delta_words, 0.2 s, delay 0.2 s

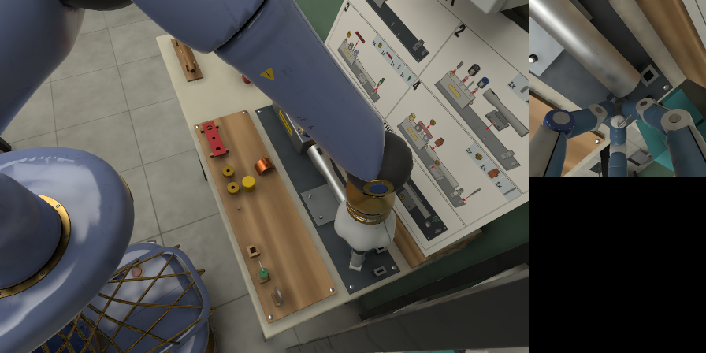R 179 549 169, 18 98 -9, 62 -19 -76, 10, tips 0 -11 147, 11 7 146, -12 8 146. Base. Camera 593, 2 87 50, 100 -2 0

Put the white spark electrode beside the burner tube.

R right 1 down 2 away 1 tipaway 2 tipleft 4 close 10t500510495i488492493m513492493 B500500500
